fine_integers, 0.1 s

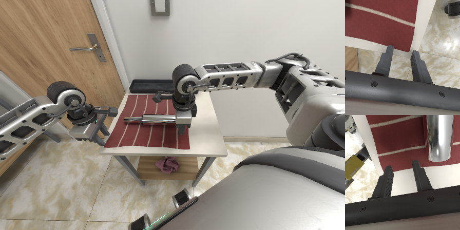R 330 -191 72, 0 0 -100, 88 -47 0, 36. L 441 91 47, 0 0 -100, -86 50 0, 33. Base. Head -28 48. Camera 109 -37 441, 59 -31 -74, -47 -88 0
32965,-19076,7205,26938,16132,31,3577,44105,9138,4656,-15653,27210,-32,3300,0,0,0,-4870,8391

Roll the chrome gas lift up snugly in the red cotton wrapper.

29694,-19663,4564,26942,16140,0,3577,43925,8390,3522,-15640,27212,-57,3300,-24,-10,0,-4867,8390
